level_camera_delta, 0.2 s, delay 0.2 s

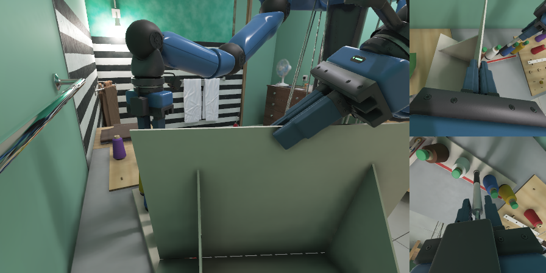R -123 192 460, -1 100 1, -92 -1 39, 27. L 105 90 252, -72 69 11, -3 -18 98, 7. Base. Camera 443, 1 36 93, 100 -2 0

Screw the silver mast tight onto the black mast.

R501499500500400500500 L500499500500500500493 B500500500
